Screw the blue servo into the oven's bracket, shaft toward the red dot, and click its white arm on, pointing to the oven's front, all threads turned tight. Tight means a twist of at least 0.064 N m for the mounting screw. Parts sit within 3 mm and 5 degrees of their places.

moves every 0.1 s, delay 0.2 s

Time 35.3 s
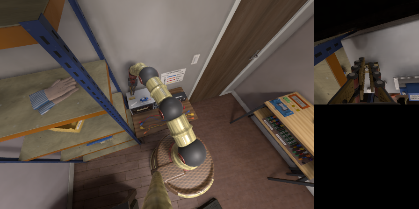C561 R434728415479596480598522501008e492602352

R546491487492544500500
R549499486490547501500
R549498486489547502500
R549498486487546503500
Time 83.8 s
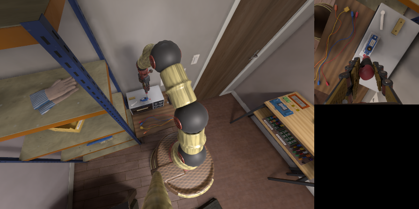C561 R473697403500600500414500551029e509560330

hold
R501498499
R502498499500500501500
hold
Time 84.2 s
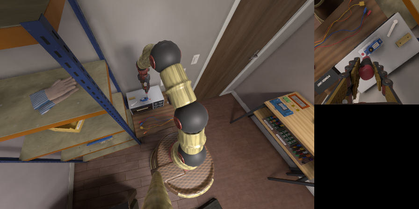C561 R473697403501600500406501533029e508560330

R502498499
hold
R501498500
R502500500501499500500
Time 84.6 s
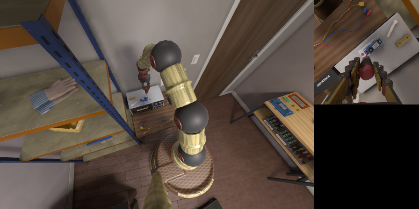C561 R473697403500600500406500533029e509560330

R502503500
R502504499500502500500
R501502499500511500500
R501501499500523500500
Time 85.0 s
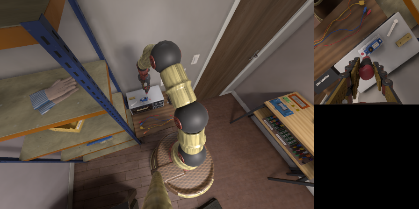C561 R473698403500600501406500534030e508560331

R501501499500537500500
R501501499500549500500
R501501498501554500500
R501501498501555501500
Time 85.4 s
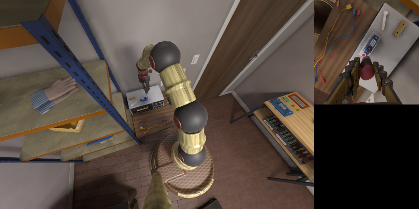C561 R473698404501600500433500574029e508561331

R502501498501555501500
R501501499500556501500
R501501499500556501500
R501501499500556501500
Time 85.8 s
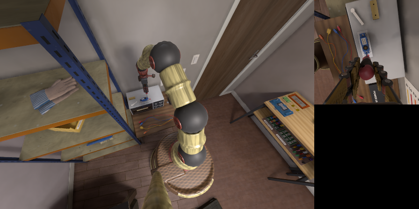C561 R473698403501600501505499600029e508561331

R501501499501557501500
R501501499501555501500
R501501499501544501500
R501501499500531501500
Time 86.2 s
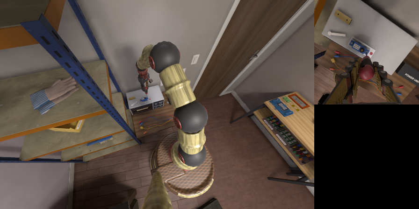C561 R472698403501600500579499562029e508561331

R501501499500518501500
hold
hold
R501491498
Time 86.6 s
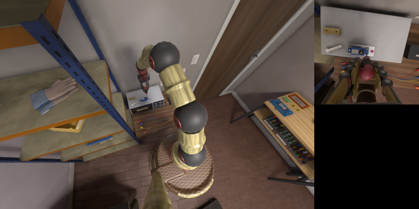C561 R472698404501600500589499546029e507561331

R500481498500500501500
R495473497500485501500
R488467495499466501500
R486484490499452500500
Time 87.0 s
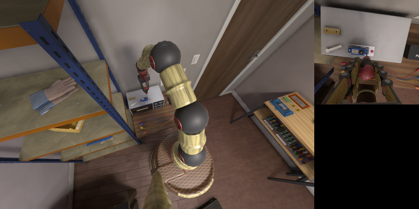C561 R472694402500600501585499553029e509558326

R483496492500447500500
R481500495500445500500
R481500494499444500500
R483499492499444500500
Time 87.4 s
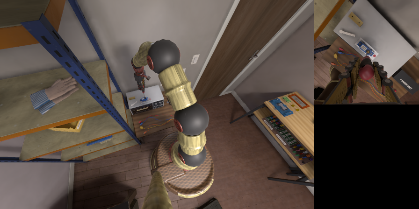C561 R463690400500600501516499599029e506557326

R484498492500445501500
R488500493500446501500
R493503495500448501500
R497506498500453501500
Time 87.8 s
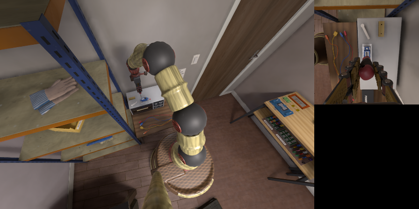C561 R457690397500600500449500586029e502558325

R500507500500459501500
R501507499500467500500
R502505499500474500500
R501502498500482500500
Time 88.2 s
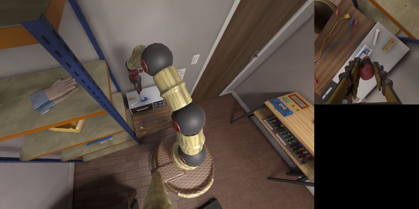C561 R456694397500600500409500541029e501560326

R502501498500489500500
R502499499500494500500
hold
R501498500
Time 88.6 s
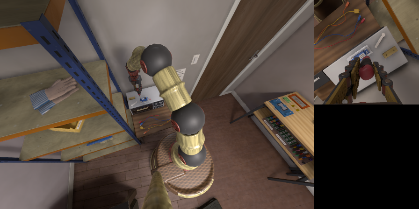C561 R456695397500600500403500523029e501561326

hold
hold
R502500500
R502503501
R502506501
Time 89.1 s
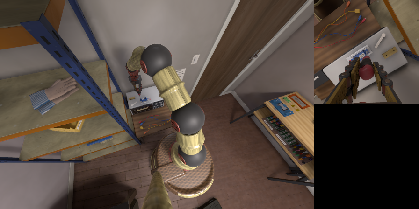C561 R456695397500600500403500522029e501561327

R501506500501502501500
R501503499501512501500
R501502499501525500500
R501502499500540500500
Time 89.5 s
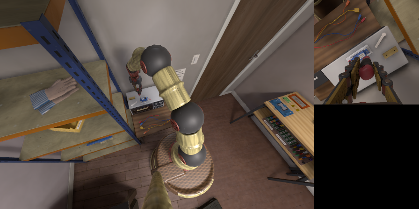C561 R456697398500600500403500525029e500562328

R501502499500552500500
R501502499501559501500
R501502498501560501500
R501502498501560501500
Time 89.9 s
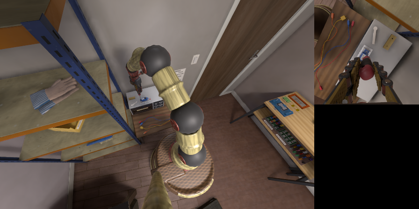C561 R455697398501600500436500577029e500562328

R501502499501560501500
R501502499500560501500
R501502500500559501500
R501502499501559501500
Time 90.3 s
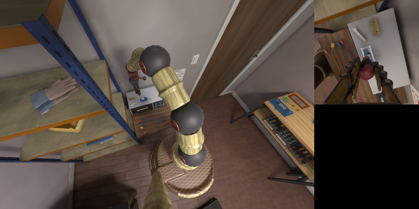C561 R455697398501600501528499596029e499563328

R501502499501560501500
R501502499501560501500
R501502499501560501500
R501502499501560501500
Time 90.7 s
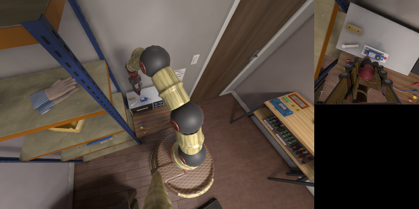C561 R455697398501600500586499551029e499563328

R502502499501560502500
R502502499501560502500
R502502499501560502500
R501502500501560501500
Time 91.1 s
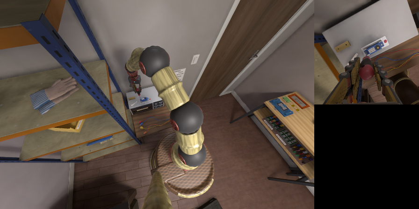C561 R455697398501600500595499468029e499563328

R501502500501560501500
R502502499501560501500
R502502499502557502500
R502502499502545502500
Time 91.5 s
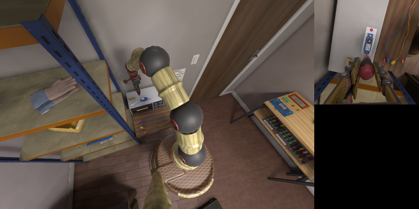C561 R455698398502600499536499407029e499564329

R501502499502531501500
R501502499501516501500
R501502500501506501500
hold
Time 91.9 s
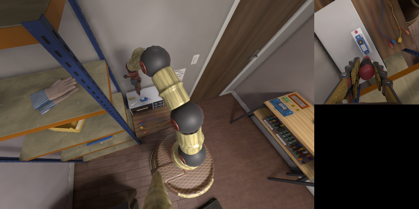C561 R455698398501600499480500402029e499563329

hold
R501498499
R501495499502498501500
R501494499501488501500
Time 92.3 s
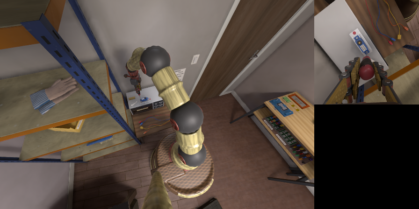C561 R455697398501600499478499403029e499563329

R501495499501475501500
R502497498500460500500
R501497498500448500500
R501497499500442500500
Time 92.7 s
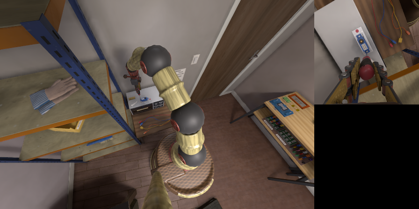C561 R455697398500600500503500400029e500562327

R501498499500441500500
R501498499499441500500
R501498499499441500500
R502498499500441500500
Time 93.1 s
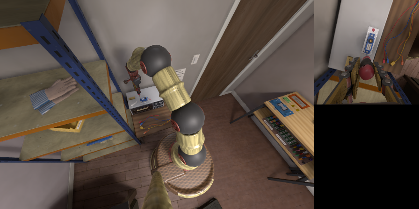C561 R455696398500600500583500444029e500562327

R502499498500441500500
R502498498500441500500
R501498498500441500500
R502498499500441500500
